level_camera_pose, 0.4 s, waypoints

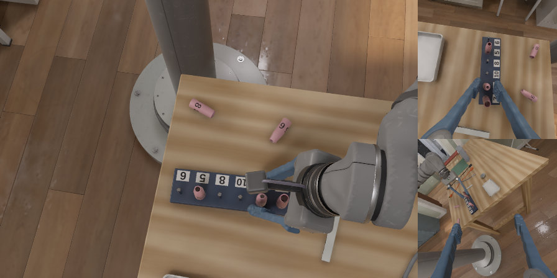R -367 510 95, 74 66 -15, -48 36 -80, 124. L 44 676 126, -41 90 12, 23 -3 97, 29. Camera 734, -6 95 31, 100 6 0
R408627274574566485452536420124 L511669281459590512523497597029

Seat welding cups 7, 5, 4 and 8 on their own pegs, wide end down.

L506660291455588517530497595036
